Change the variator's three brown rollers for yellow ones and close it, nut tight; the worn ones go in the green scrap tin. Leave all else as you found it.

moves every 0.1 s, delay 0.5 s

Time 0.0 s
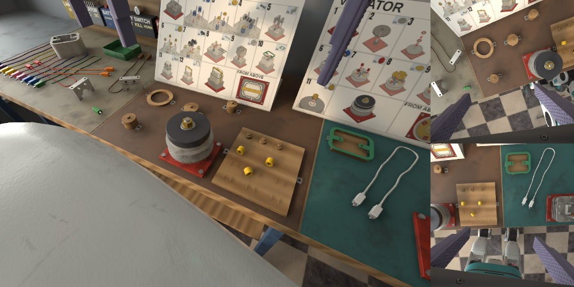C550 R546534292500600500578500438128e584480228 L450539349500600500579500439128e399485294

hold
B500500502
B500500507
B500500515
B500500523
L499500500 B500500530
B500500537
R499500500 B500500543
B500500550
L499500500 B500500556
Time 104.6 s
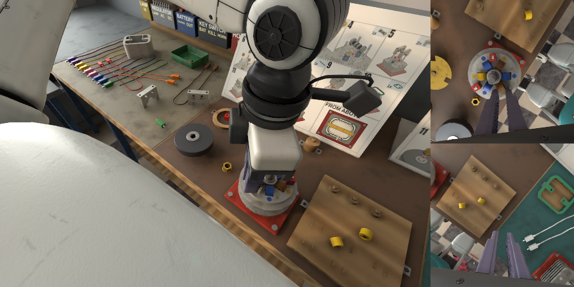C550 R584569259500600500597500477016e618510192 L516583295500600500499500400014e455506337

R459522521501546500500e483487541 L500482501
R466524517501544500500e483491536 L499479503
R477523511501536501500e488495525 L495484515502498500500
R487519507501526501500 L491492530504496499500
R495514503501514501500 L486496546505494499500
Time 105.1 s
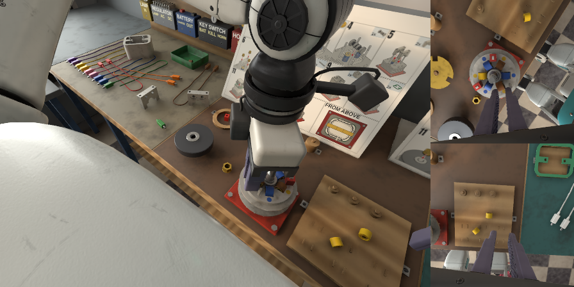C550 R567577268500600499557499418024e613503209 L516579295500600500498500400014e454504336

R498510501 L483498558506492499500e461511501
R500505500 L481500563507490498500e461512499
R500502500 L481501564507490498500e465513498
L481502564507491498500
L481502564508491498500
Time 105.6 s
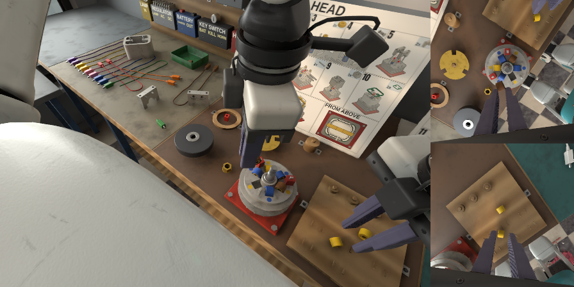C550 R556588273500600500503500400024e607500221 L512573307501600505504505400014e444505336

L481503564508490498500
L480503564507490498500
L481504564507491497500e483510496
L481504564508491497500e488508497
L482504564508491497500e491508498
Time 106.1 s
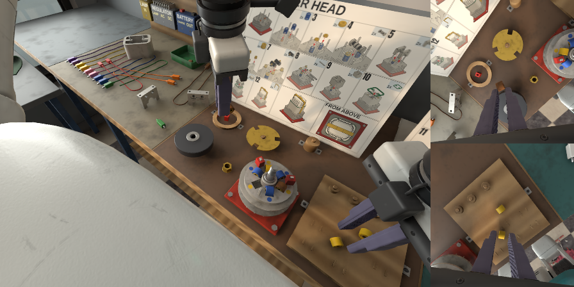C550 R556590273500600500503500400024e607501221 L502573341503599517522516404014e425512335

L482505564508491496500e494507499
L481505565508491496500
L481506565508491496500
L482507564507491495500
L483506564507491495500
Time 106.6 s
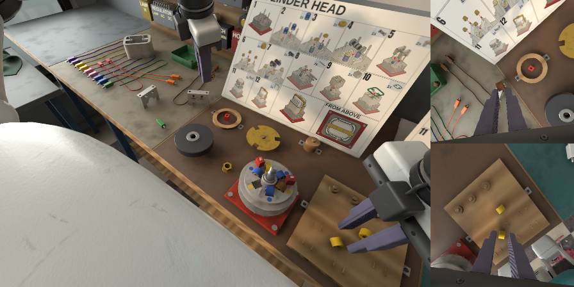C550 R556590273500600500503500400024e607501221 L491575375504596529539525411014e417518334

L482507564508492495500
L483508564508492495500e516504507
L484509560507492494500e520504508
L486510555507492494500
L489510543506493496500
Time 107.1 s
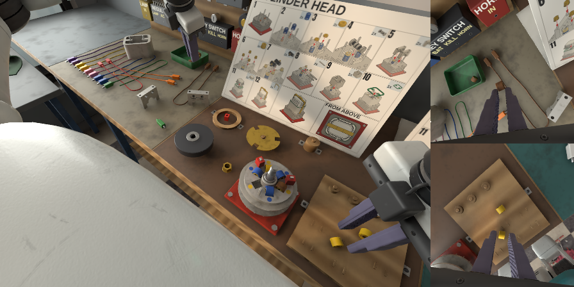C550 R556590273500600500503500400024e607501221 L481579410506591540556531423014e419522335

L493509530504495497500
L498509515
L501510506
L502509501
L501506500501500500500
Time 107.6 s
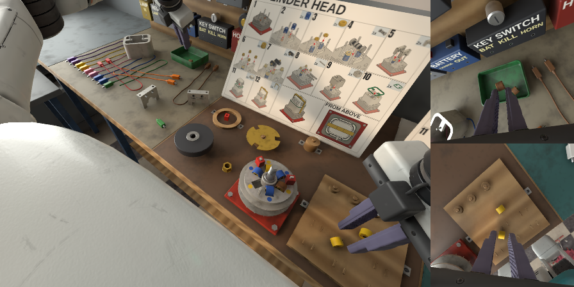C550 R556589273500600500503500400024e607501221 L472584439507586551569532435014e430525339

hold
hold
hold
R500502500500501500500 L501503500
R500505500 L502506499
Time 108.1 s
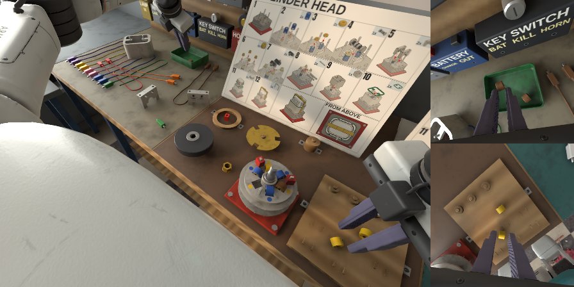C550 R556589273500600500503500400024e607501221 L471588443507585552571533437014e432528341

R500509500 L503511498
R500511500 L502514498
R500512500 L501515499
R500510500 L500513500
R501507500 L500509500
R501505500 L500505500
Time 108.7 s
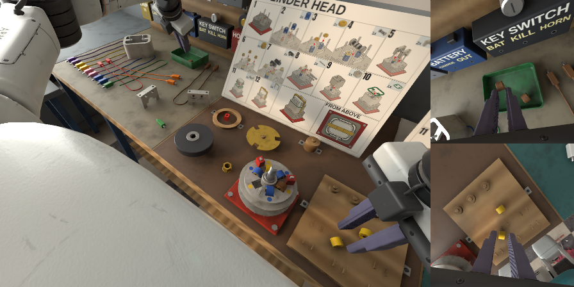C550 R556591273500600500502500400024e607502222 L472590443507585553571533437014e432529341

R500502500500501500500 L500502500
hold
hold
R500500500500500500486 L500500500500500500507
hold
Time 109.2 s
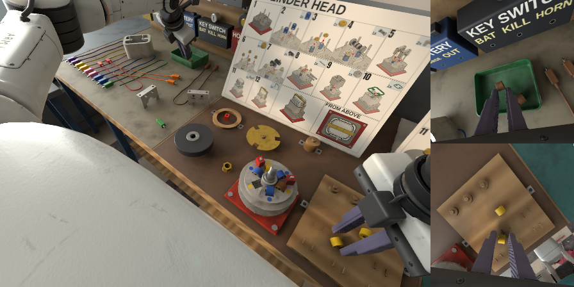C550 R557596273500600500502500400024e608504223 L472597442507585553571533437014e432532341

hold
hold
hold
hold
hold
hold
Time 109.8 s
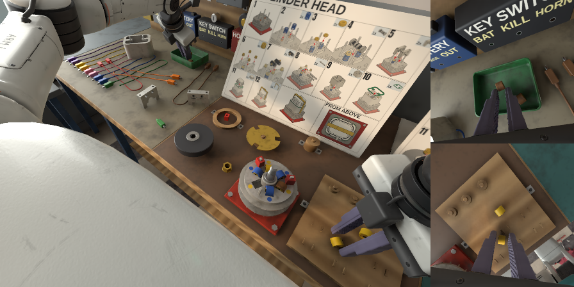C550 R556596273500600500502500400024e608504224 L472597442507585553571533437014e432532341

hold
hold
hold
R500500500500500500497
R500500500500500500497
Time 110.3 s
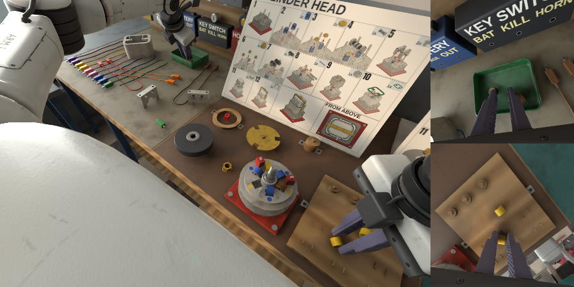C550 R556596273500600500502500400013e608504224 L472597442507585553571533437021e432532341

R500500500500500500497
R500500500500500500497
R500500500500500500497
R500500500500500500506
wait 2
R500497500 L500497500
R500494500 L500493500
R500488500 L500486500
R500483501e497490496 L501481498500501500503
R496477503500497500500 L505482487498504502500
R489473507500494500500 L511486474496507505500e491485496
R478468514500492499500 L518490459493512509500
R468463521500490499500 L523491447491517511500
R460464526500489500500 L524493442490519510500
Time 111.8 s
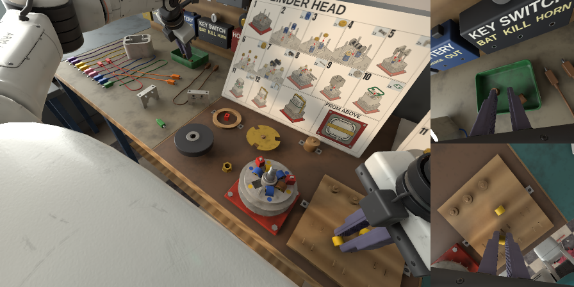C550 R556593273500600500502500400013e607502222 L472593442507585553571533437021e431530340

R455469529500489501500e464488532 L524496440489520509500
R454477530500489500500e461491533 L526498439489520509500
R457485528500489500500e462496531 L526499440489520509500
R465494522501491501500 L526500440488521508500
R475501516501494501500 L526502439488521507500e509493501
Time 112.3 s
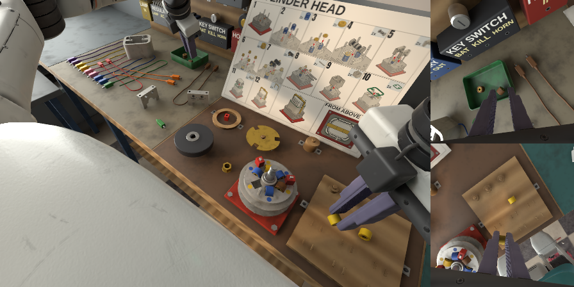C550 R548578279501600500513500401013e600496228 L479587426506590544554534423024e427524339

R487508509 L527504439488521505500e511494502
R497512503500499500500 L526506441488521504500e513496503
R501511500 L524509445489521504500
R501507500 L521511452491521503500
L515512464493517502500
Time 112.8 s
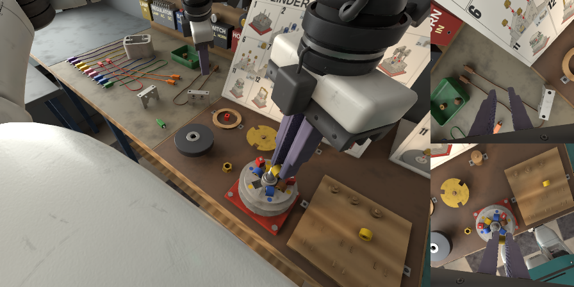C550 R523567294500600499534499406013e579493246 L494585390503597522512522403024e428520338

R500501500 L510511477495512501500
L505511489497506500500
L502509496
L500505500
hold
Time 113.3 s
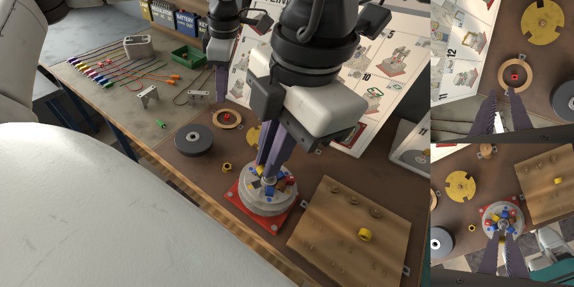C550 R521572296500600499535499406013e578495248 L507590361500600504473504404024e434520340

hold
L500500500
L500501500
R500502499 L500504500
R500505499 L500507500
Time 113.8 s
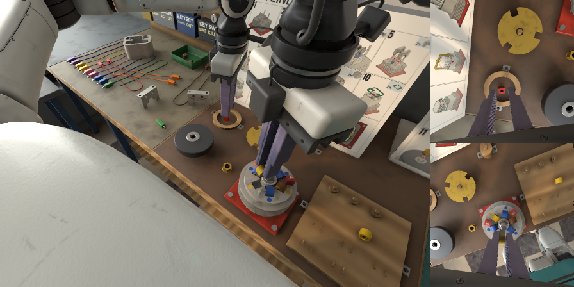C550 R522572296500600499535499406013e578495248 L509594357500600500465500406024e436521340

R500508499 L500510500
R500511500 L500512500
R500513500501499500500 L500510500
R500514500 L500506500e501500500
R500512500 Le500496499
R500510500
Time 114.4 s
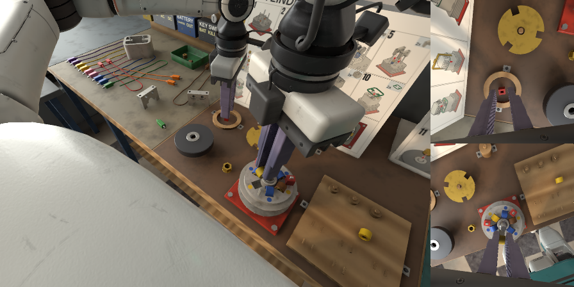C550 R521574295500600499535499406013e579496248 L509597357500600500466500406024e436523340

R500507500 L500500500
R500504500
hold
hold
L500500500500500500486
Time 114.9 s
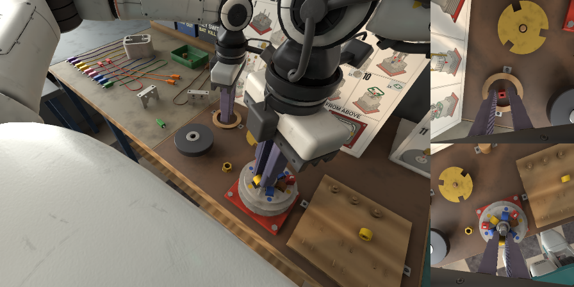C550 R521580295500600500536500407013e579498249 L509599357500600500466500406024e436522340

hold
hold
hold
hold
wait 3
R500500500500500500510
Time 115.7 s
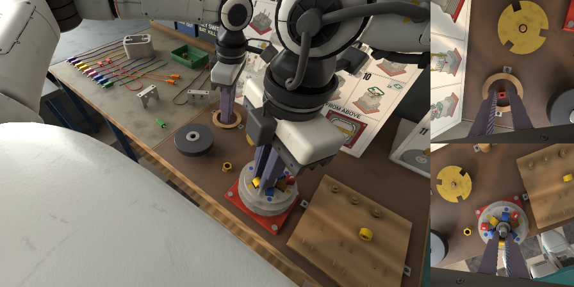C550 R521581295500600500536500407013e579498250 L509599357500600500466500406016e436522340

R500500500500500500503
R500499500
R500497500 L500498500
R500493500 L500496500
R500488500 L500493500
R500483500 L499489497
R500479500 L498485492500502500500
R508479495 L498480481500504500500
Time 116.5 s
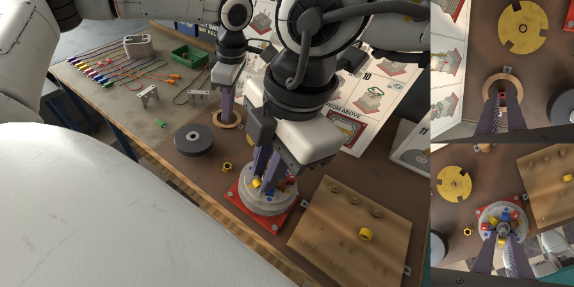C550 R521580295500600500536500407016e579498250 L509599357500600500466500406014e436522340

R522485488 L499475468500506500500
R538491478e532494472 L501472456500507500500
R551496470e542497461 L504472447499507500500
R559498466e546503453 L507474441499508501500
R561500465e544509448 L509478438499508501500
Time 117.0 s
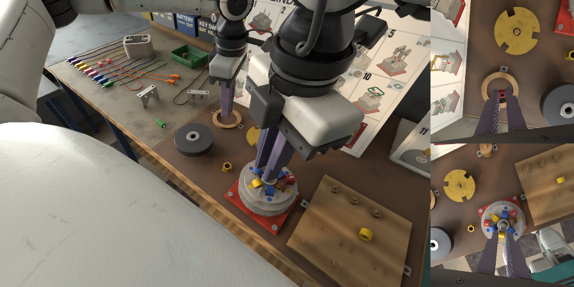C550 R523571295500600500536500407016e580495247 L508592353500600500463501407014e434520339

R562501464e539512445 L510481437499507501500
R561502464e534515443 L511484437499507500500
R557502467e526517447 L513488439499508500500
R549501472e518516454 L514492444498508500500
R538500479e511512466 L514497455498506500500
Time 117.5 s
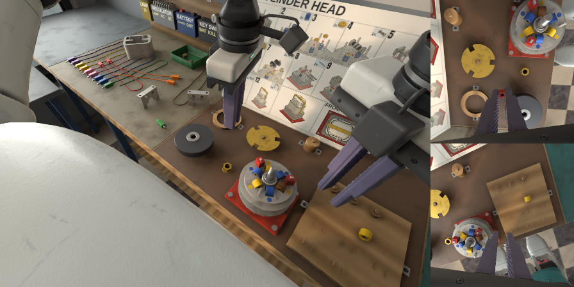C550 R550569279500600501536501407016e602496225 L511578325501600501450501413014e436512338

R525500486 L512501468499505500500
R513500493 L509505481499503500500
R505500498 L504508492
R501500500499501500500 L501507498
hold
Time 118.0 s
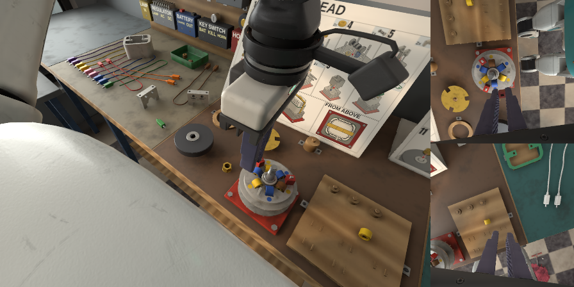C550 R578569263500600501536501407016e615504198 L517572295500600501439501420014e454502335

hold
hold
L501501501
L502501501
L502502500
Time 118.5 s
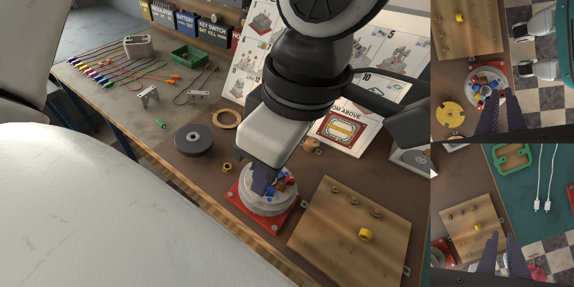C550 R581569261500600500535500406016e616506195 L519575290500600500437500422014e459502334

L501504500
L500505500
L500506500
L500506500
L500506500
L500505500
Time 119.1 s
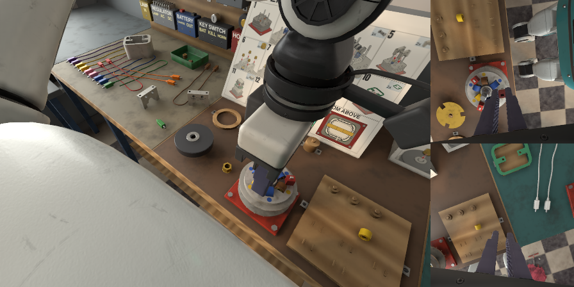C550 R581569261500600500535500406016e616506195 L520576290500600500437500422014e460502334

L500505500e500499499
L500506500
L500506500
L500504500
hold
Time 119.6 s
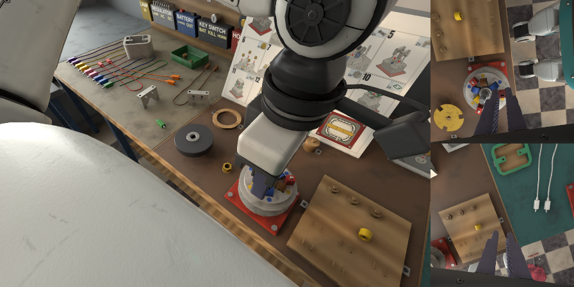C550 R581569261500600500535500406016e616506195 L520579290500600500437500422014e460503335

hold
L500501500500500500510
L500501500500500500508
hold
hold
